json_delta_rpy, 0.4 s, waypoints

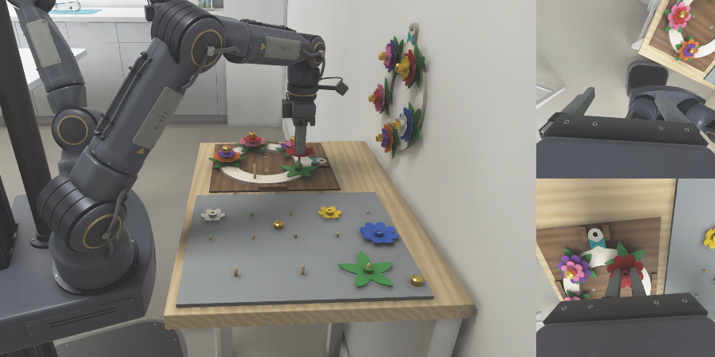R 537 -50 76, 0 0 -100, -31 -95 0, 16. L 299 278 251, 0 0 -100, 0 -100 0, 110. Base. Camera 127 -875 473, 33 82 -47, 93 -37 1

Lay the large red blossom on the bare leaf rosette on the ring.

{"right": {"position": {"x": 0.0, "y": -0.8, "z": -3.3}, "grip": 0.14}, "left": {"position": {"x": 0.2, "y": 0.1, "z": -0.1}, "rotation": {"roll": 0.0, "pitch": 0.1, "yaw": 0.0}}}
